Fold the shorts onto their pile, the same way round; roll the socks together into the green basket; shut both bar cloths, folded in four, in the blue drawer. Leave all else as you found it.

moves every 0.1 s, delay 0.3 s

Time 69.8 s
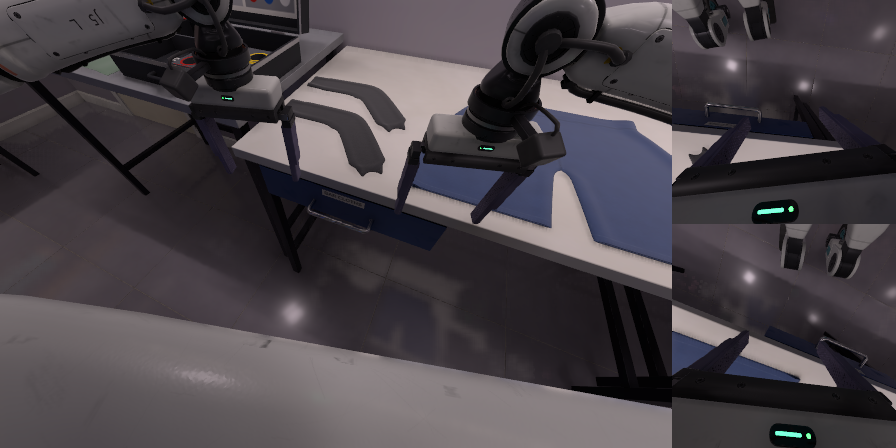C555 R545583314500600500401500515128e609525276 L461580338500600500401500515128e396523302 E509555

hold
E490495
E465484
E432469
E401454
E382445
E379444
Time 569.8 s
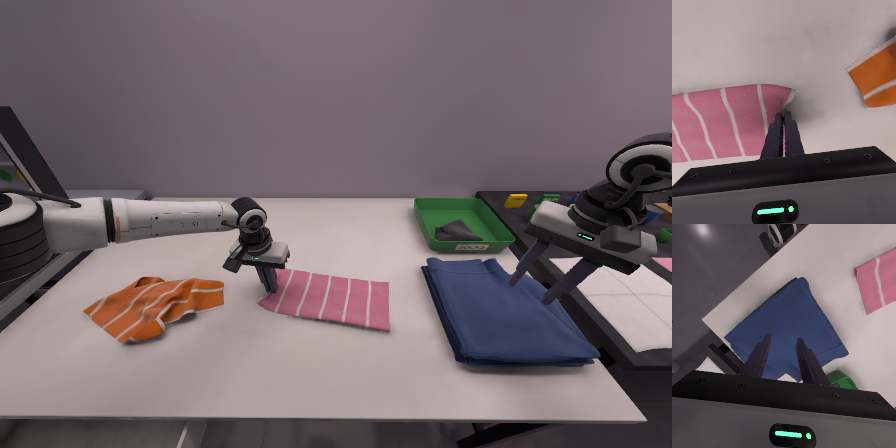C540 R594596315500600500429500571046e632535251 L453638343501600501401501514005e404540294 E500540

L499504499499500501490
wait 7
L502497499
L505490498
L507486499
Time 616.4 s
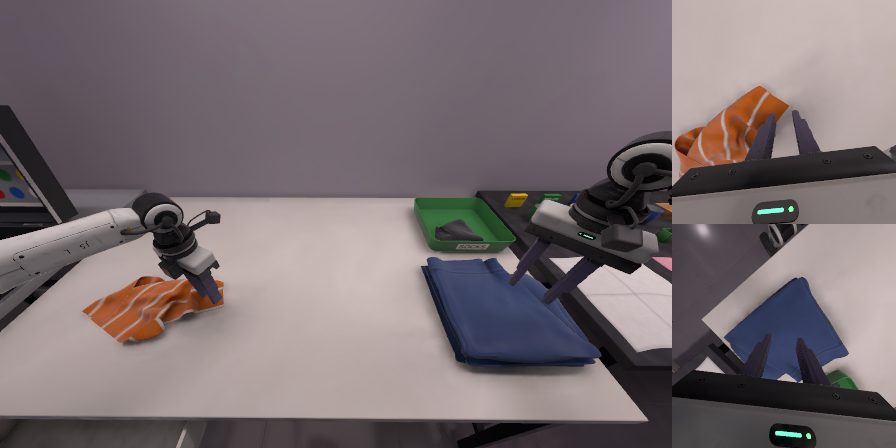C540 R594596315500600500429500571046e632535250 L419630331500600500591500458032e377552270 E500540

L499506500500499500500
L498512501
L498514501
L497513501
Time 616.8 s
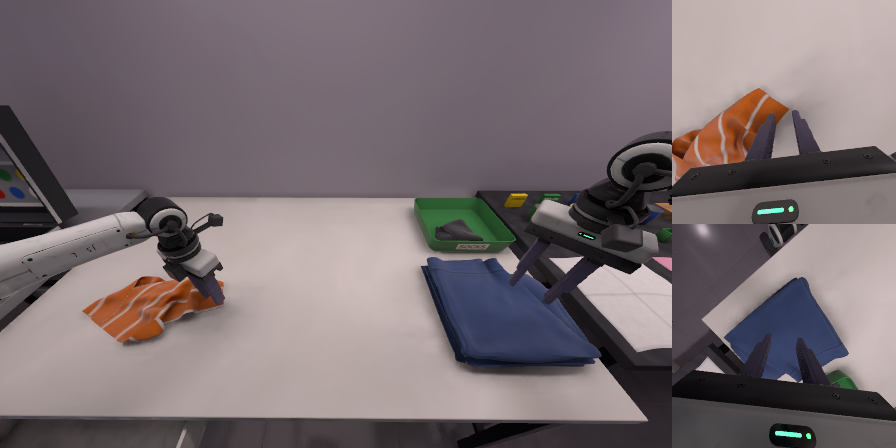C540 R594596315500600500429500571046e632535251 L419631331500600500591500458032e377552270 E500540

L498508500
hold
hold
L500500501
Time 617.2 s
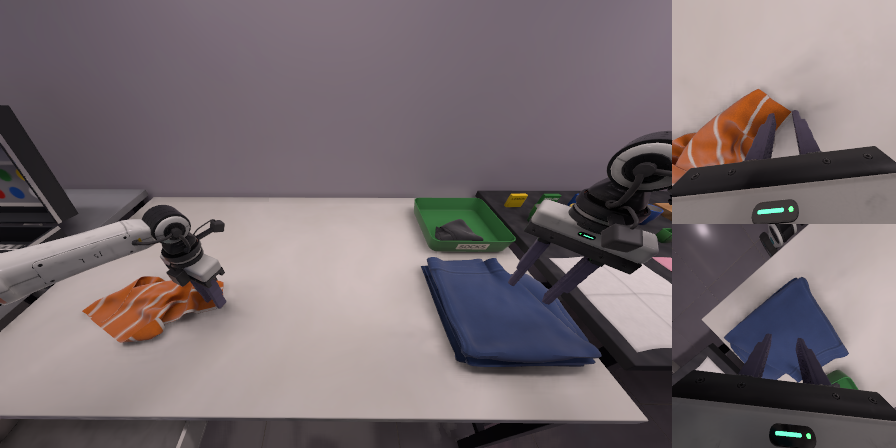C540 R594596315500600500429500571046e632535250 L419636332500600500591500459032e378554270 E500540

L500501501
L500502501
L500502500
L501502500
L501502500
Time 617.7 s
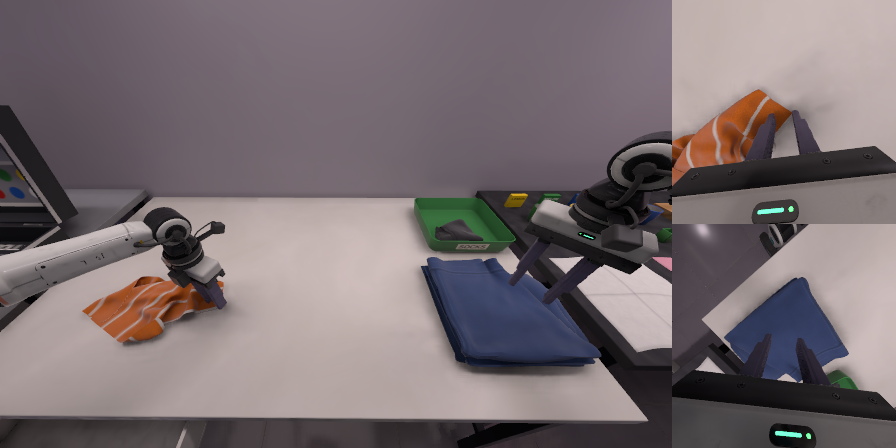C540 R594596315500600500429500571046e632535251 L418637332500600500591500459032e378555270 E500540

L500502500
L500502500
hold
hold
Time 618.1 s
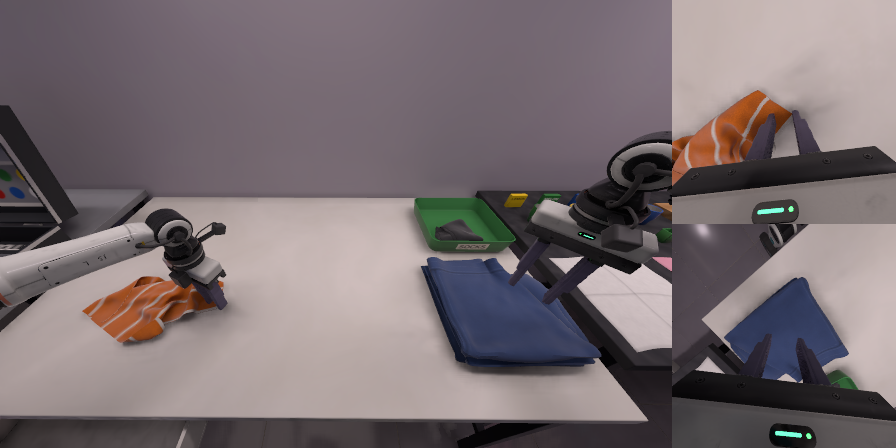C540 R594596315500600500429500571046e632535251 L419638332500600500591500459032e378555270 E500540

hold
L500501500
L500502500
hold
L500503500
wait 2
L500503500500500500490
hold
L500502500
hold
L500503500
L500503500500500500497
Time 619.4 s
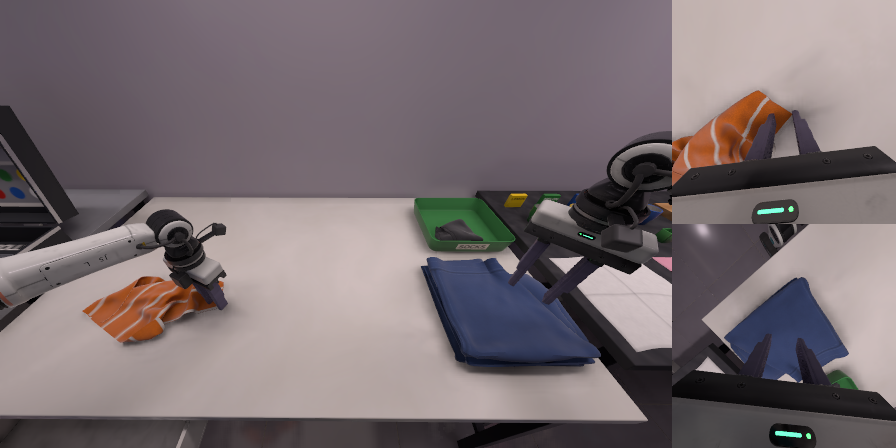C540 R594596315500600500429500571046e632535251 L419638332500600500591500459032e378555271 E500540

hold
hold
hold
hold
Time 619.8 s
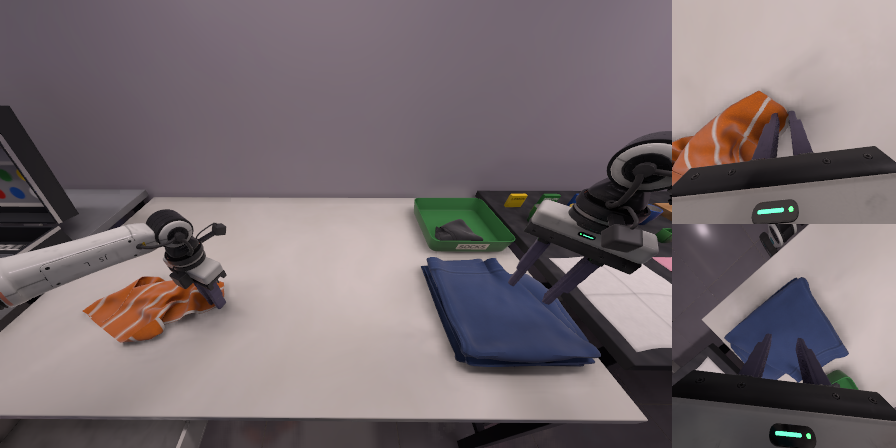C540 R594596315500600500429500571046e632535251 L419638332500600500591500459019e378555270 E500540

L500502499
L500502499500500500503
hold
hold
L500502500499500500497
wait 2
L500502500500500500490
L500503500
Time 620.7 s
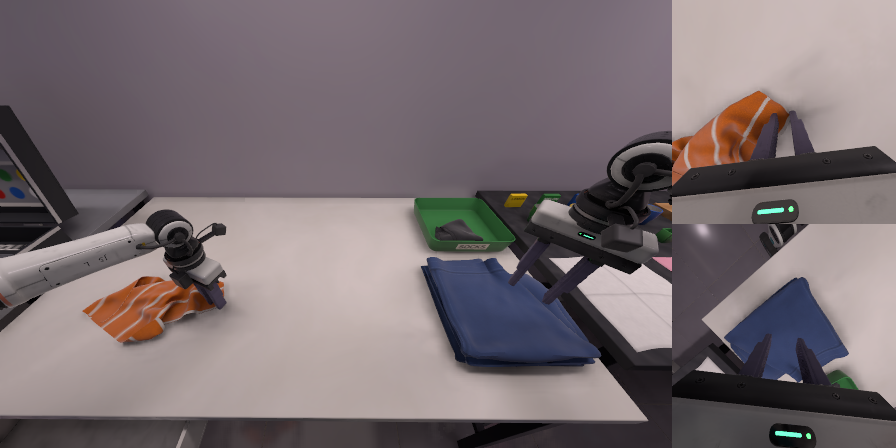C540 R594596315500600500429500571046e632535251 L419638332500600500591500459022e379555271 E500540

hold
hold
hold
hold
L500503499500500500494
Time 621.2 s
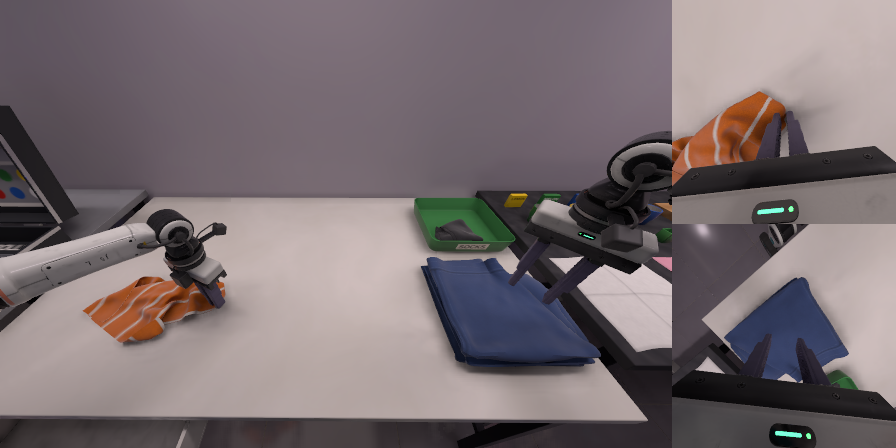C540 R594596315500600500429500571046e632535251 L419638332500600500591500459012e379555271 E500540

L500503499500500500494
L500503500500500500494
hold
L499503499500500500495
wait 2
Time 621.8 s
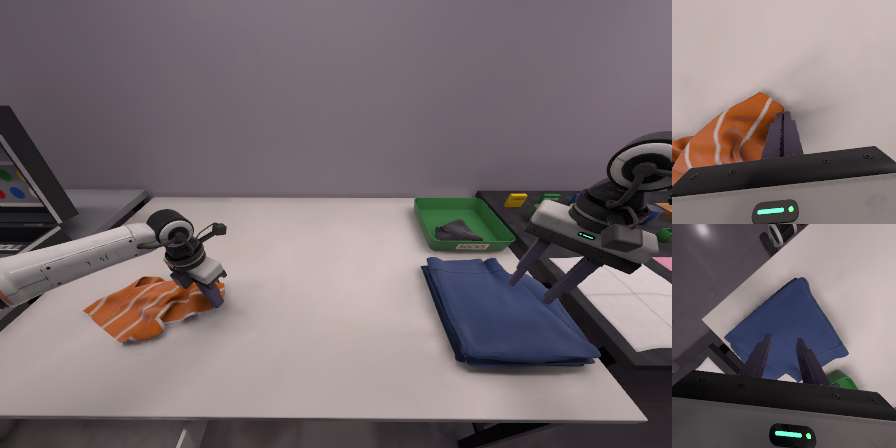C540 R594596315500600500429500571046e632535251 L419638332500600500591500459003e379555271 E500540

hold
hold
L499504499
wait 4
R495500503499502502494 L499494499
R490500505497504504500 L499485499
R489500505497505504500 L500479501
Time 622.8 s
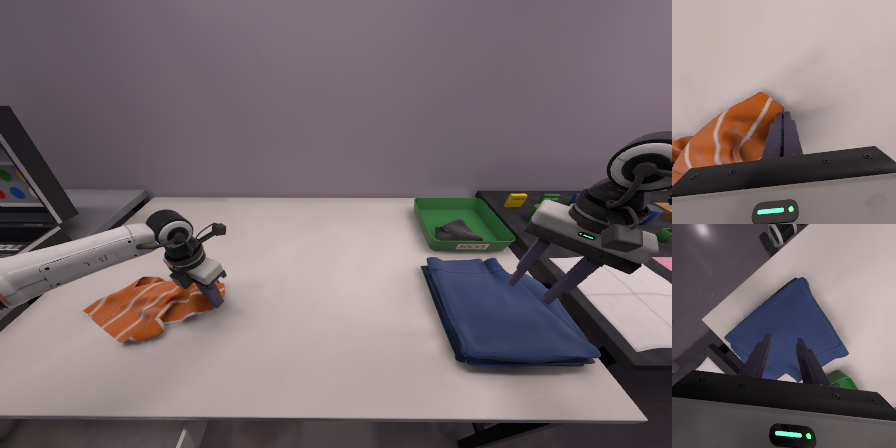C540 R594596315500600500429500571046e632535251 L419638332500600501591500459002e378555270 E500540

R489500505497505505500 L500478501
R489500506497505505500 L500478500
R488500506497505505500 L500478500
R488500505497504505500 L501477500501503500500
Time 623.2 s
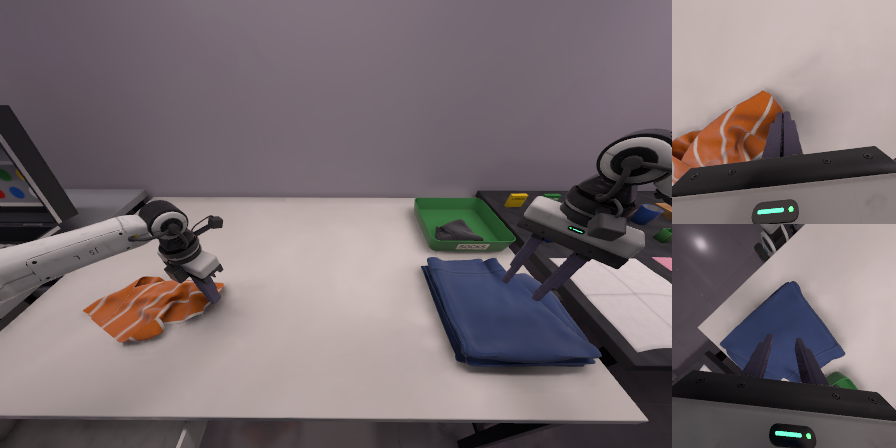C540 R590596317493600496434499575040e631535255 L419630332500600501591500459002e377552270 E500540

R488500505497505505500 L501476501503505501500
R488500506497505506500 L502476501504507501500
R487500506497505506500 L502476501505507501500
R487500506497506505500 L504475502505508501500
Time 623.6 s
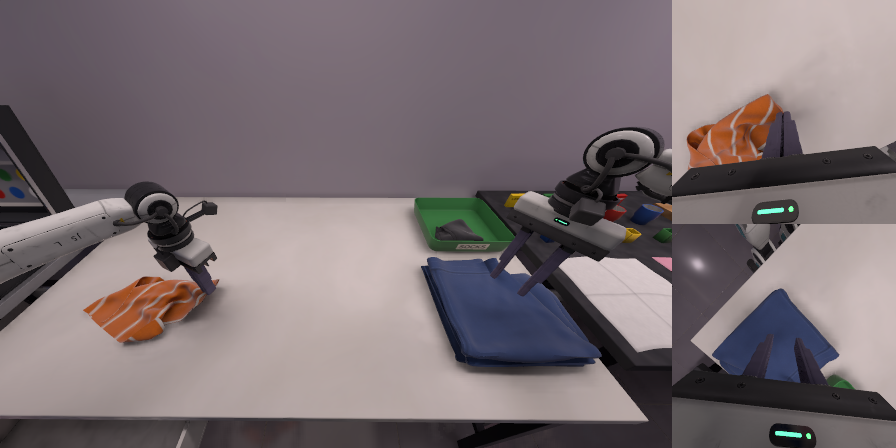C540 R585596319486599492439498579040e630535258 L419621332500600502590501456002e377550269 E500540

R486500506497506505500 L505473502505508501500
R486500506496506506500 L506473502505508501500
R486500506496506507500 L507473503505508501500
R486500506496506507500 L508473503505508502500
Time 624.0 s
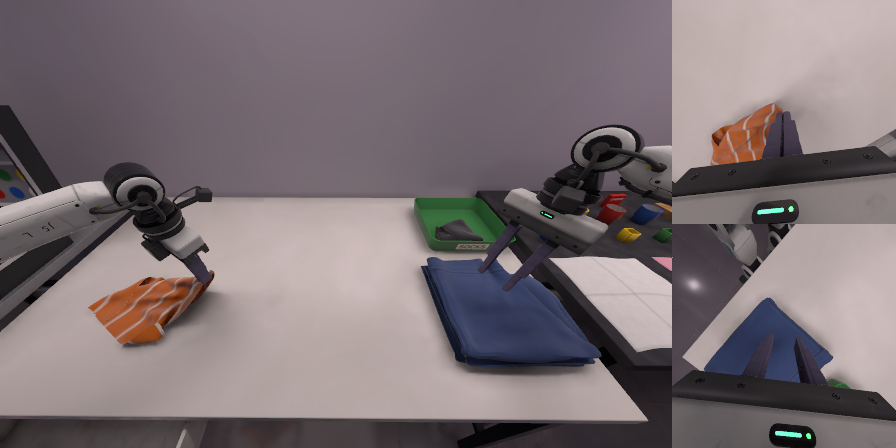C540 R580596322478597489447498584040e628535262 L420610333499599510584506447002e375546267 E500540

R485500506496506507500 L509472503506509502500
R484501506496506506500 L510471503506509501500
R485501506496506506500 L510471503506509501500
R485500507496507507500 L511472504506509501500
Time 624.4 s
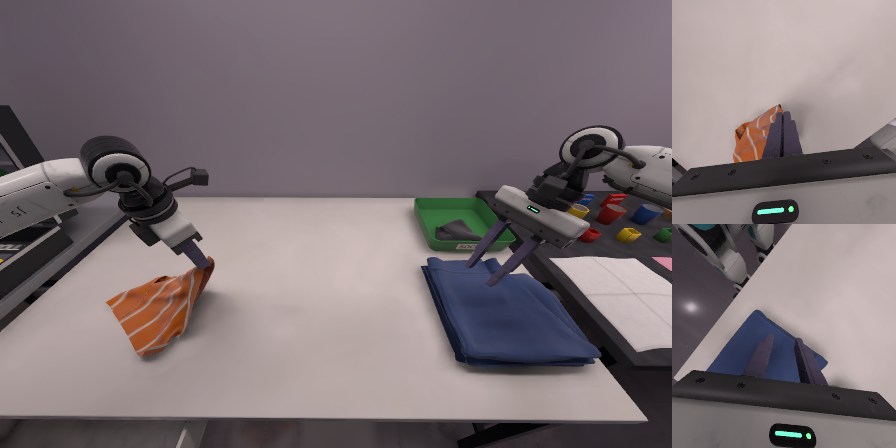C540 R573596324467593485455498589040e626537265 L423598334498598518577513437002e374543267 E500540

R484500506496507507500e499503502 L512472504506510502500e502488503
R484500506497506508500e498502503 L512472503506510503500
R484500506498505509500 L512473503506509503500
R484500506499505509500 L513474503506509504500
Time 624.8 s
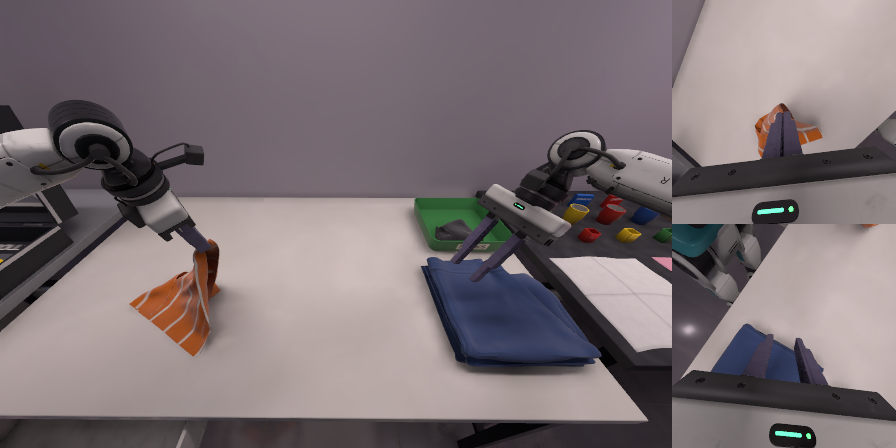C540 R565596327455587483465500594040e623538269 L429584336500596529566522428002e374538268 E500540

R484500506499505509500 L515474504506509505500
R485500506499505509500 L517474504507509505500
R485501505499505510500 L517474504507509504500
R485501505499505510500 L517475503506509504500
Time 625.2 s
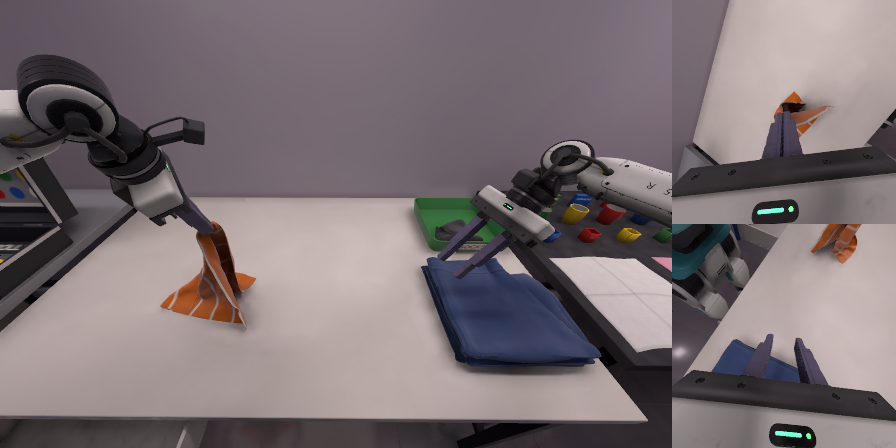C540 R558596330442580484473499596040e623541270 L435572337498592538553533422002e377533271 E500540

R485501505499504509500 L518476503506508504500
R485500505499504508500 L519477504507508505500
R486500505498504508500 L519478504506508505500
R486501504498504508500 L519479503506508504500
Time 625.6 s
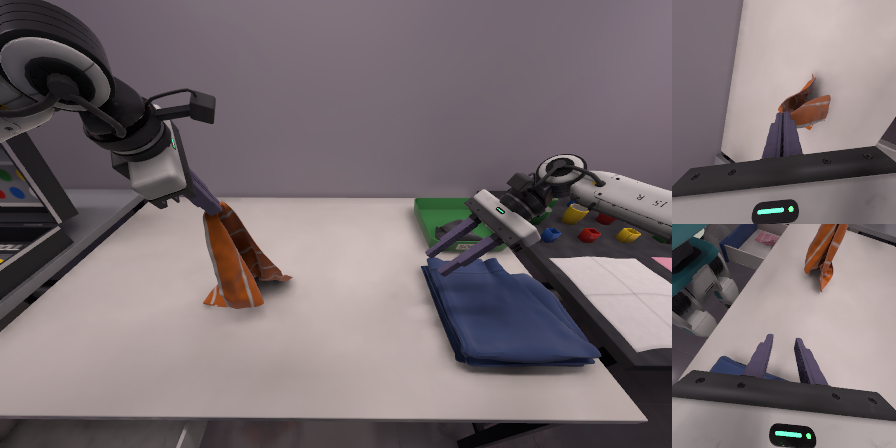C540 R552596332432572487479497598040e623543270 L441562338498589546542543420002e380530274 E500540

R486501504499504508500 L518480503506508503500
R486500504499504508500 L517481503506508504500
R487500503499504508500 L517481503505507504500
R488501503499504508500 L517482502505507504500
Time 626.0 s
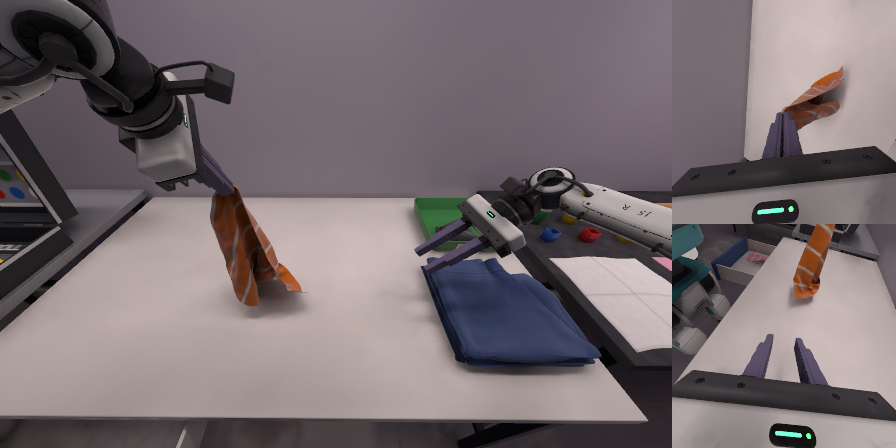C540 R545597334422561490486498599040e622548270 L451551340499583555527554420002e386524280 E500540

R489501504499504507500 L516483502505507504500
R488500504499504507500 L516484502505506504500
R489501503499504507500 L516484502504505504500
R489502503499504507500 L517485502504505504500
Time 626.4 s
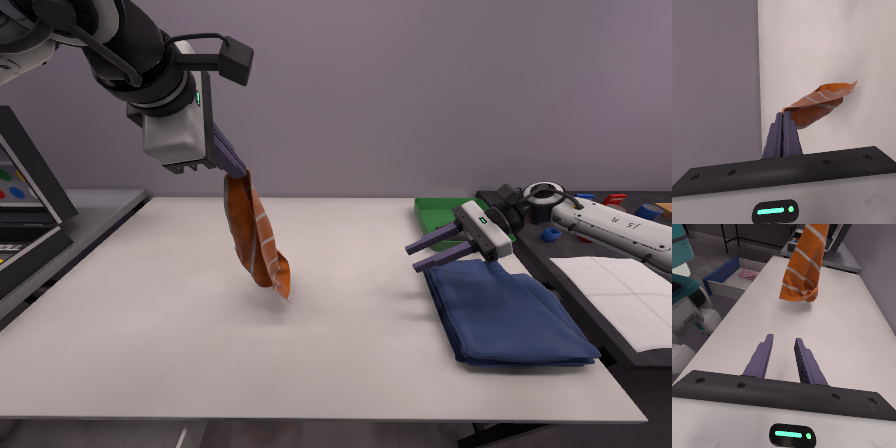C540 R540597336415552494492498600040e621551270 L458543341500579562515561422002e391520283 E500540

R490500503499503506500 L517486502504505504500
R489500503499503506500 L516486501504505504500
R490501503499503506500 L515487501504505504500
R494501501 L509492501
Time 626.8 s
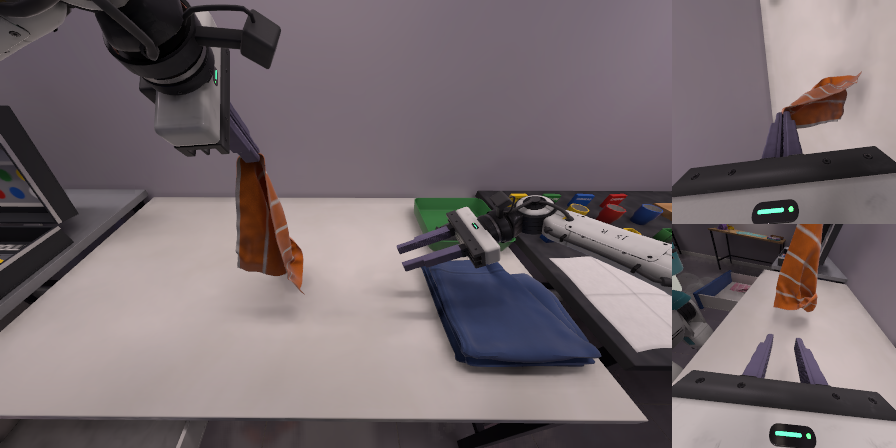C540 R535597337410544498497499600040e621554269 L464537342500575566506566425002e395517285 E500540

R498500500500501501500e501498500
hold
hold
R501500500
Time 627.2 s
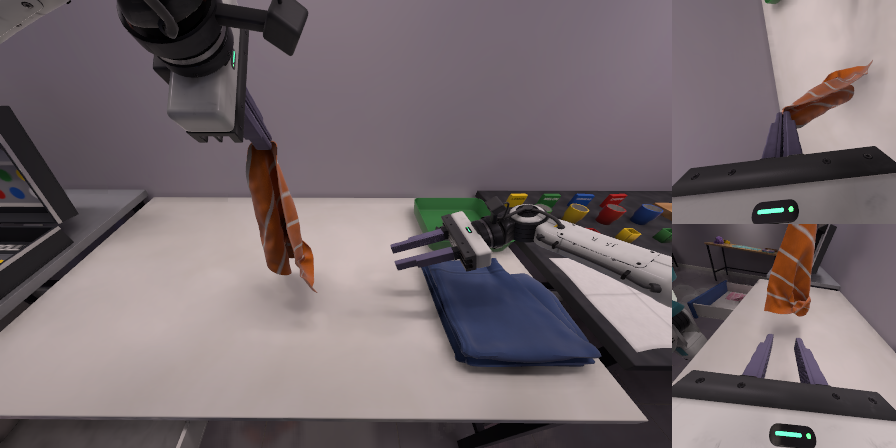C540 R532597338407538500500500600040e620556269 L469533342500573569500569427002e400513287 E500540

hold
hold
hold
hold
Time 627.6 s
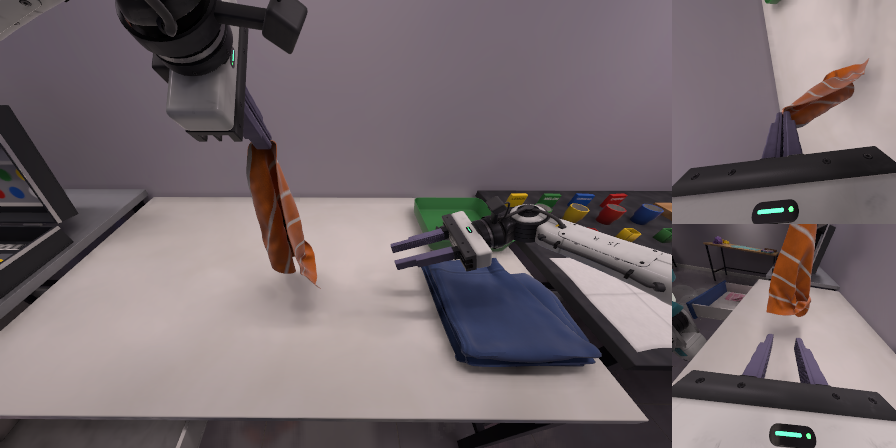C540 R532597338407538501501500600040e621556269 L469533342500573569500569427002e400513287 E500540

hold
hold
hold
hold
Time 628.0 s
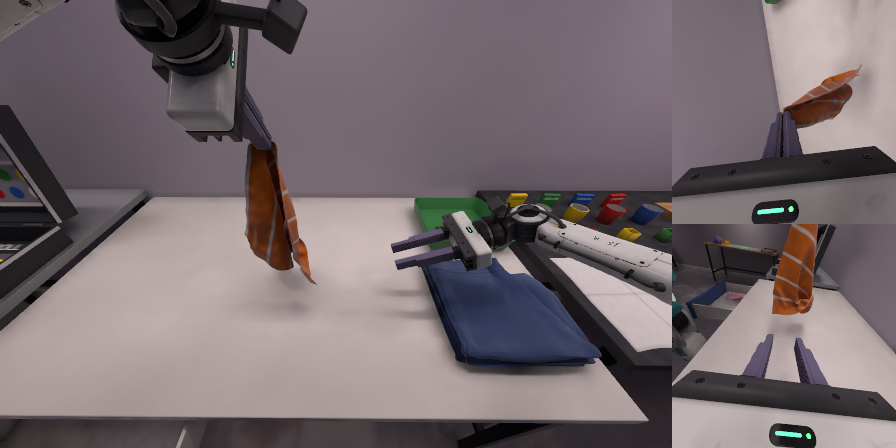C540 R532597338407538501501500600040e621556269 L469533342500573569500569427002e400513287 E500540

hold
hold
hold
hold
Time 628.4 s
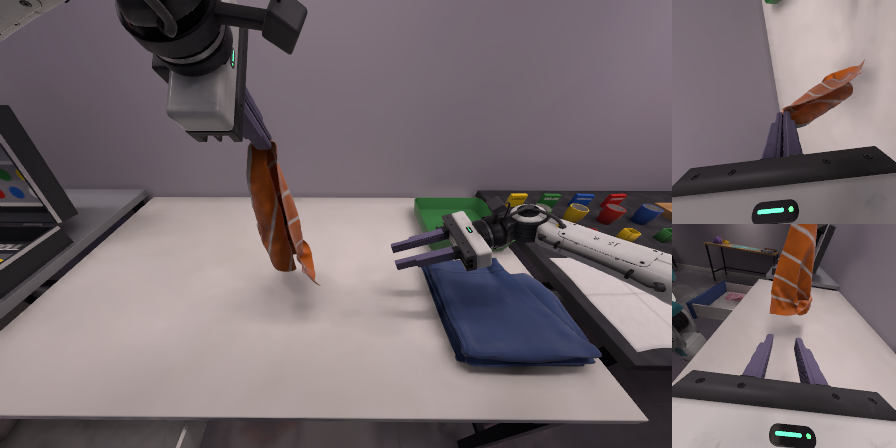C540 R532597338407538500501500600040e621556269 L469533342500573569500569427002e400513287 E500540

hold
hold
hold
hold
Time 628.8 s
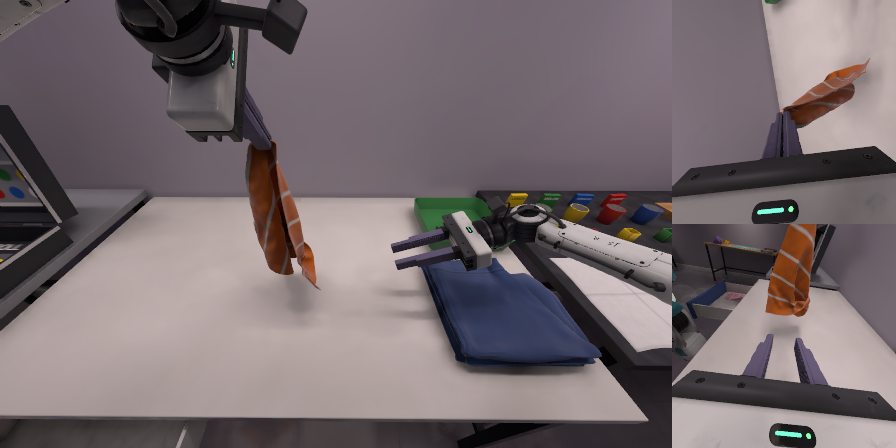C540 R532597338407538500501500600040e621556269 L469533342500573569500569427002e400513287 E500540

hold
hold
hold
hold
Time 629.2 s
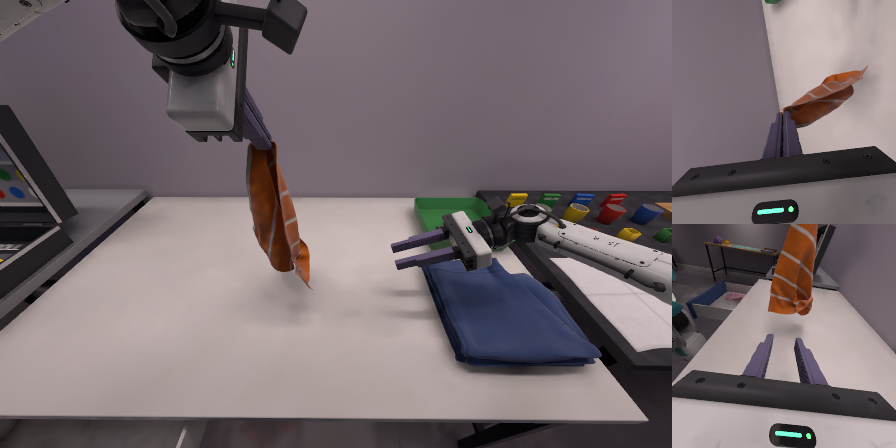C540 R532597338407538500501500600040e621556269 L469533342500573569500569427002e400513287 E500540

hold
hold
hold
hold
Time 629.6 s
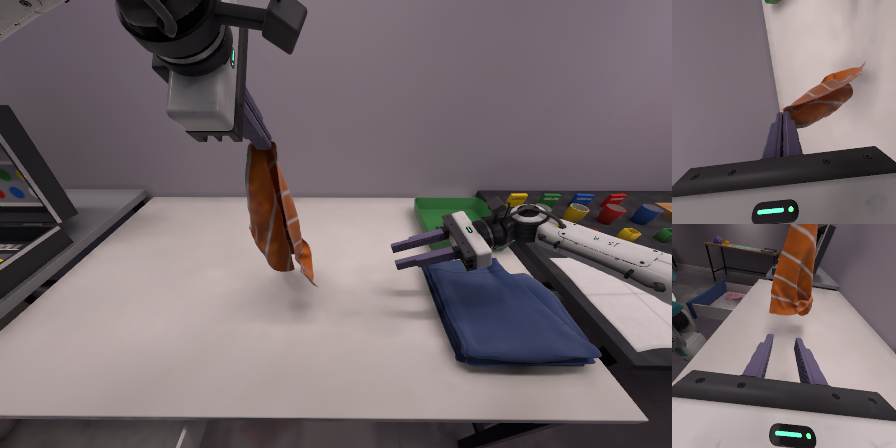C540 R532597338407538500501500600040e621556269 L469533342500573569500569427002e400513287 E500540

hold
hold
hold
hold
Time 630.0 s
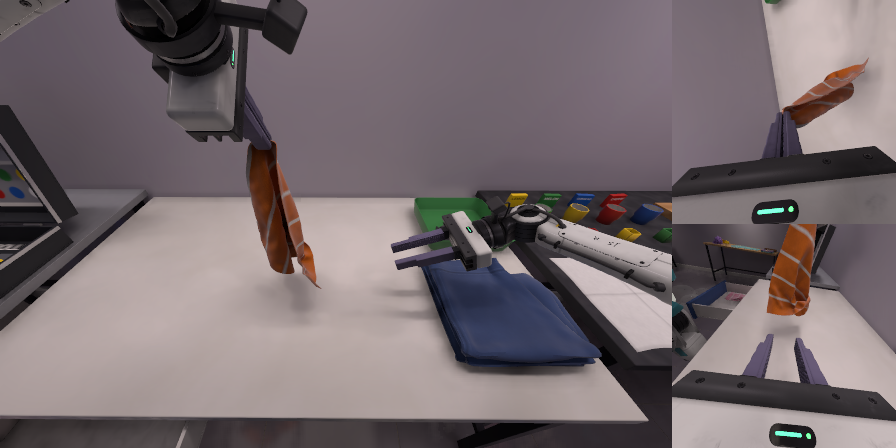C540 R532597338407538500501500600040e621556269 L469533342500573569500569427002e400513287 E500540

hold
hold
hold
hold
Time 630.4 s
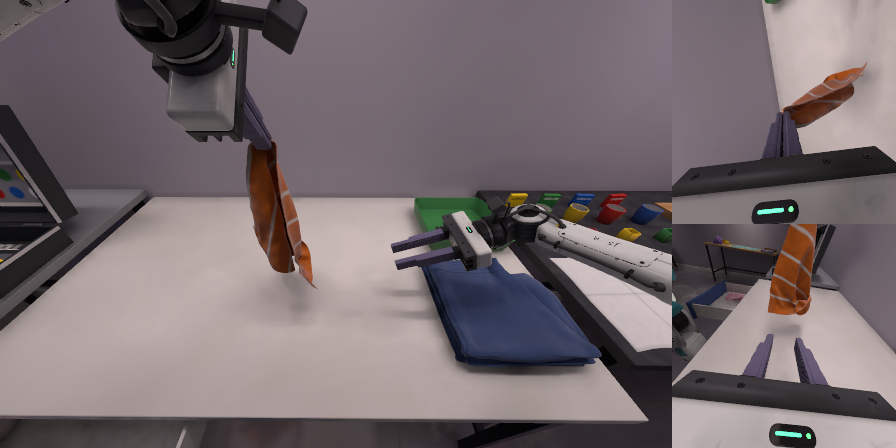C540 R532597338407538500501500600040e621556269 L469533342500573569500569427002e400513287 E500540

hold
hold
hold
hold
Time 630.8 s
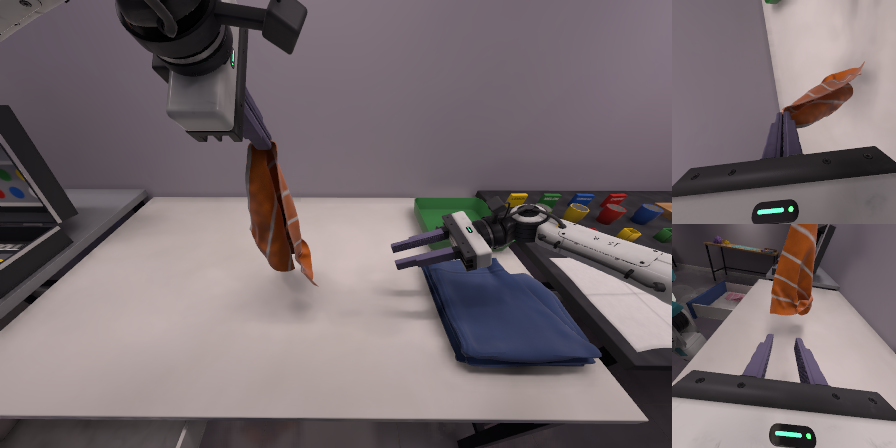C540 R532597338407538500501500600040e621556269 L469533342500573569500569427002e400513287 E500540

hold
hold
hold
hold
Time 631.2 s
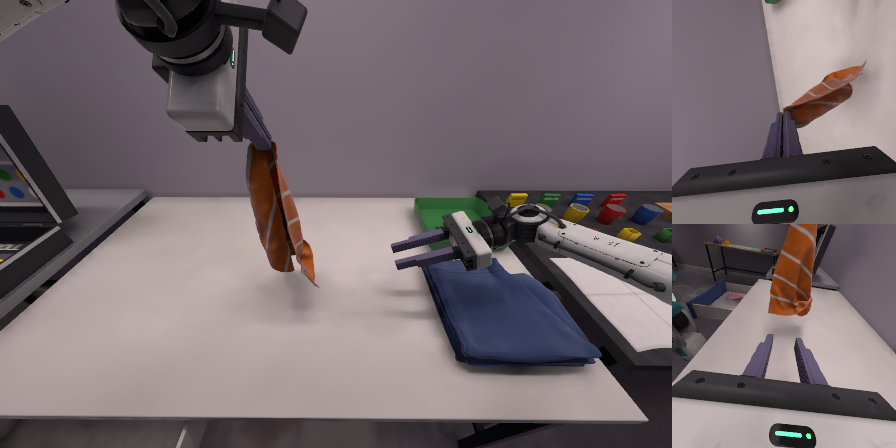C540 R532597338407538500501500600040e621556269 L469533342500573569500569427002e400513287 E500540

hold
hold
hold
hold
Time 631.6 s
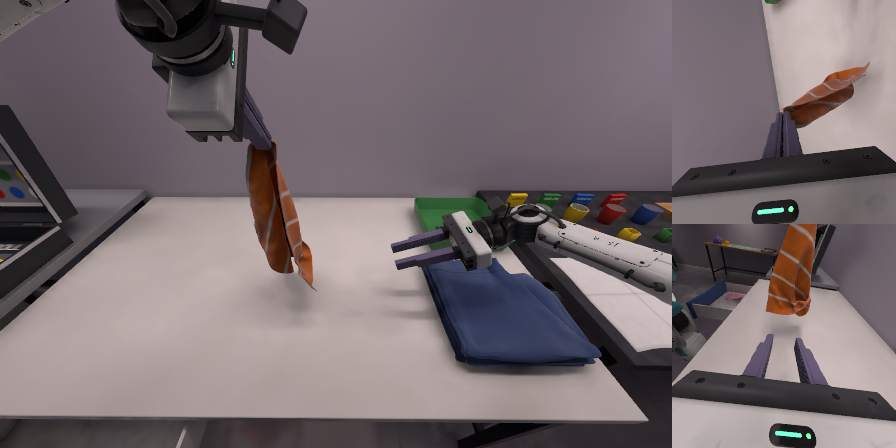C540 R532597338407538500501500600040e621556269 L469533342500573569500569427002e400513287 E500540

hold
hold
hold
hold
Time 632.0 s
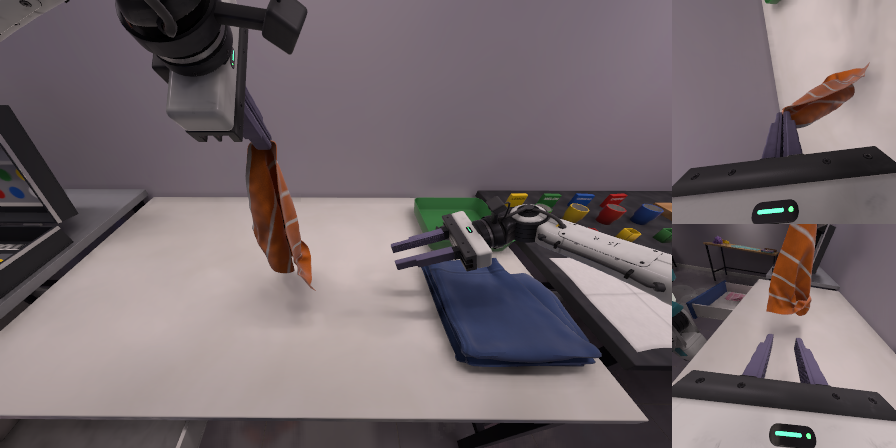C540 R532597338407538500501500600040e621556269 L469533342500573569500569427002e400513287 E500540

hold
hold
hold
hold
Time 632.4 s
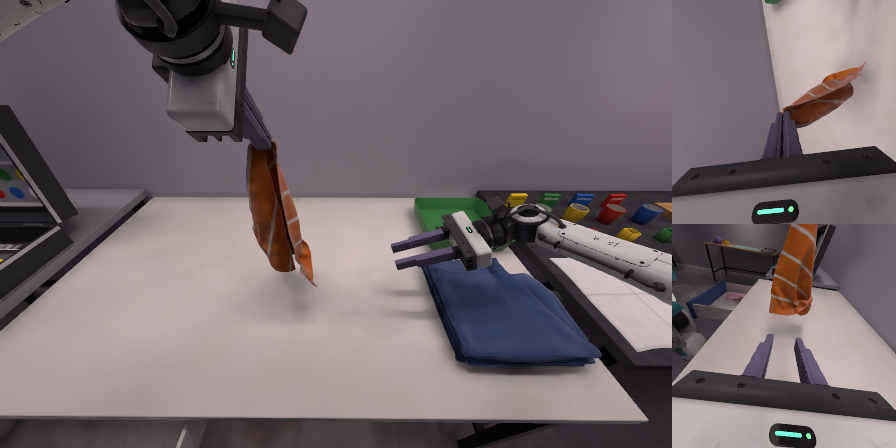C540 R532597338407538500501500600040e621556269 L469533342500573569500569427002e400513287 E500540

hold
hold
hold
hold
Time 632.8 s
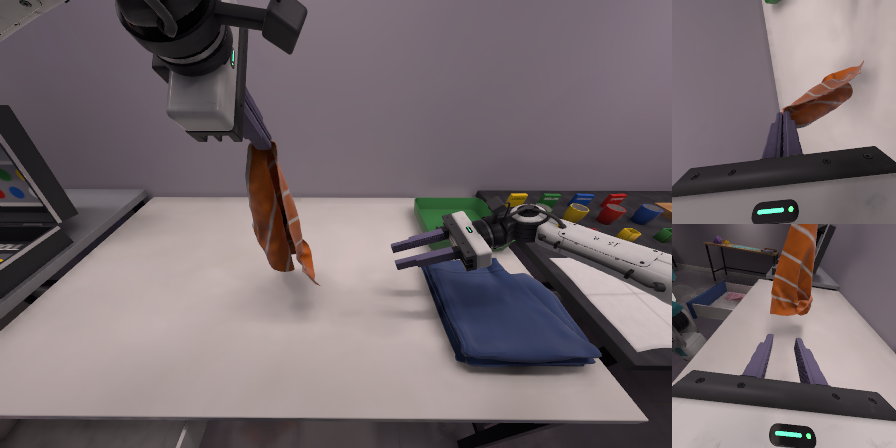C540 R532597338407538500501500600040e621556269 L469533342500573569500569427002e400513287 E500540

hold
hold
hold
hold
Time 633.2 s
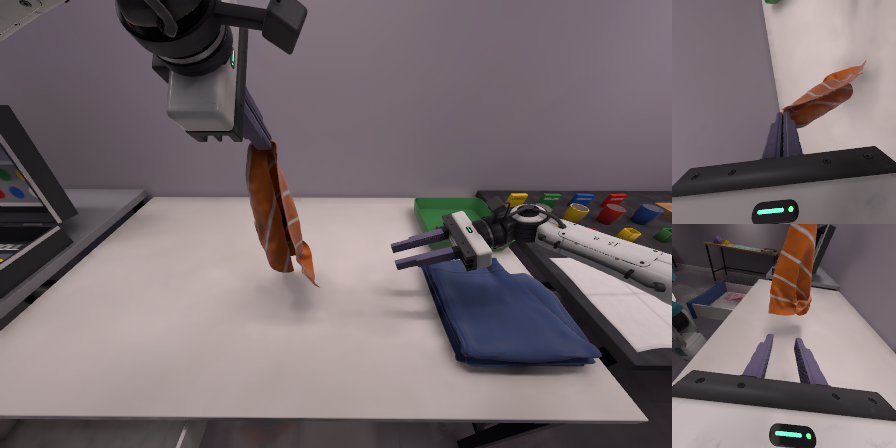C540 R532597338407538500501500600040e621556269 L469533342500573569500569427002e400513287 E500540

hold
hold
hold
hold
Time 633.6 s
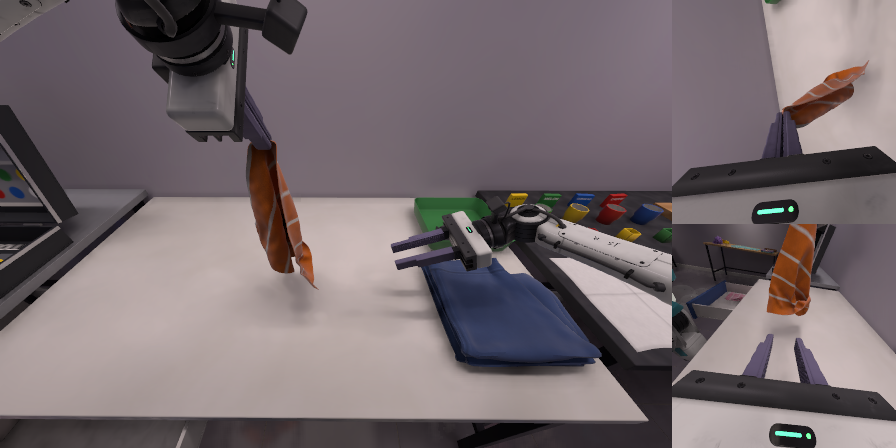C540 R532597338407538500501500600040e621556269 L469533342500573569500569427002e400513287 E500540

hold
hold
hold
hold
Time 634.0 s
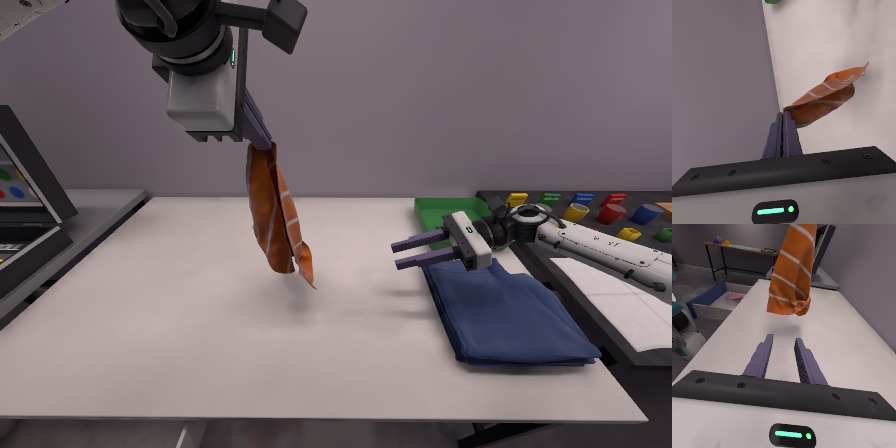C540 R532597338407538500501500600040e621556269 L469533342500573569500569427002e400513287 E500540

hold
hold
hold
hold
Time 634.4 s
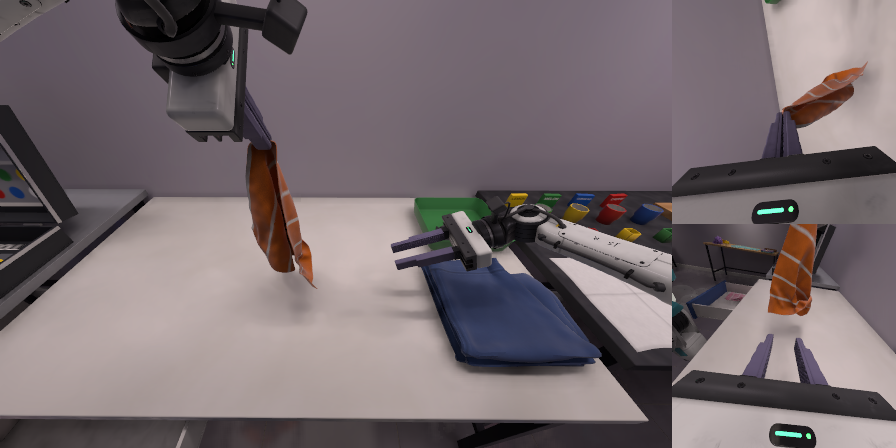C540 R532597338407538500501500600040e621556269 L469533342500573569500569427002e400513287 E500540

hold
hold
hold
R500500501 L500500501500498498500
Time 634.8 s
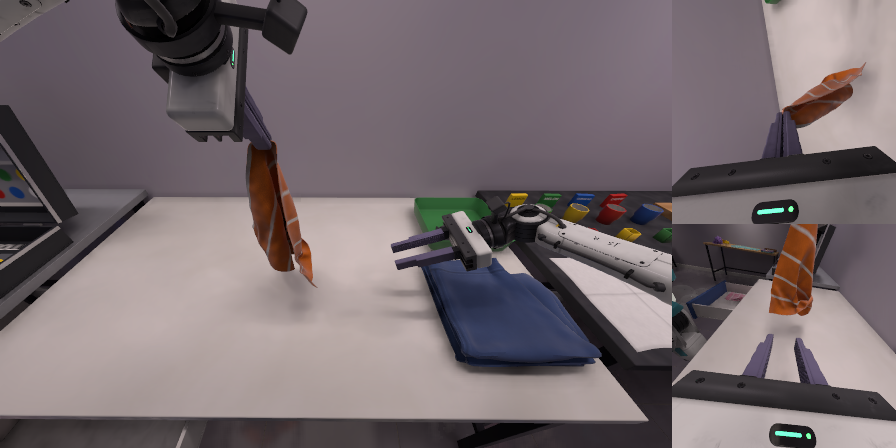C540 R532597338407538500501500600040e621556269 L469533342500573569500569427002e400513287 E500540

R500500502500501500500 L501500502500496496500
R499500503500502501500 L501500503500495496500
L501499503501495496500
R500500502500501500500 L500499503501495495500
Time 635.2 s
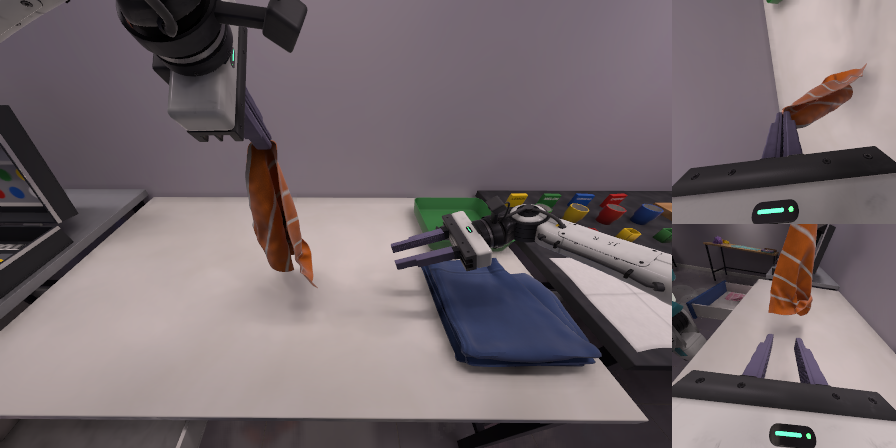C540 R532597338407538501501500600040e621556269 L469533343500573569503569427002e400513287 E500540

R500500503500502500500 L500499503500495495500
R500501503 L500499503500495495500
R500501503500502500500 L501499503500495495500
R500500503 L500499504501494494500
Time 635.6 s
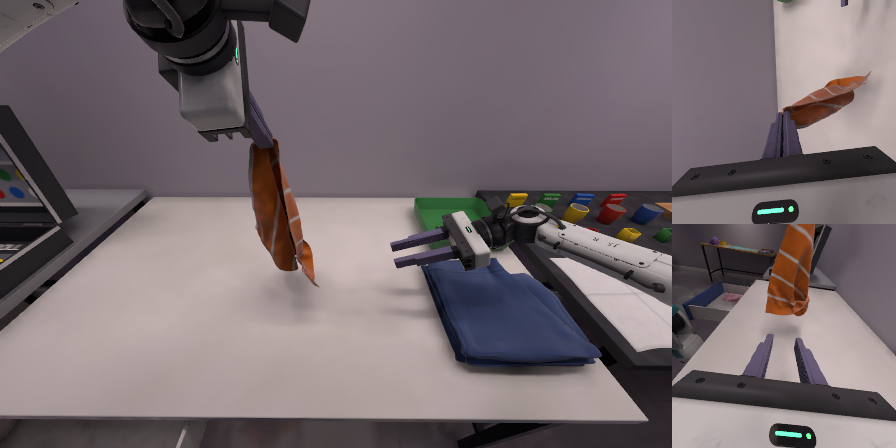C540 R532597339407537503503500600040e621556269 L470533344500572569513568428002e401514288 E500540

R500500503500502500500 L500499503501494494500
R500500503500502501500 L500500503500494494500
R500500502500502501500 L501500504500494494500e501498500
R500500503500502500500 L501499504500493494500
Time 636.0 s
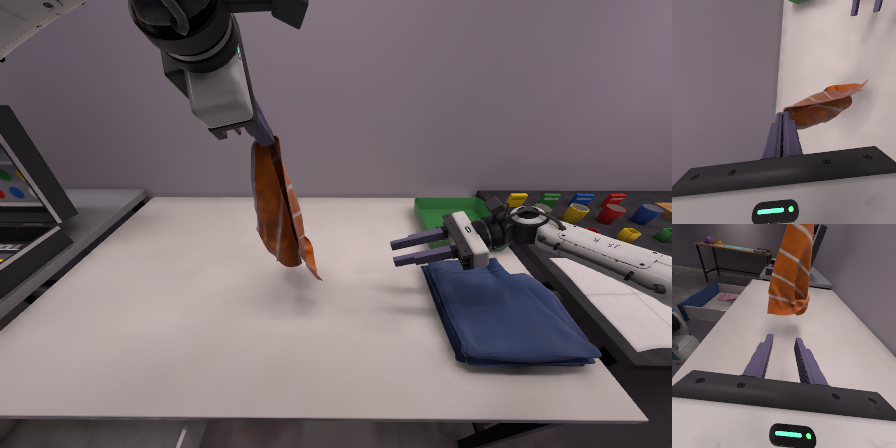C540 R532597341407537506506500600040e621556268 L470532346500572569527567430002e402514288 E500540

R500500503500502500500 L500499503500493494500
R500500504501502500500 L500499504500493493500
R500500504500502500500 L500499504501493493500
R500501503500502500500 L501499504501493493500
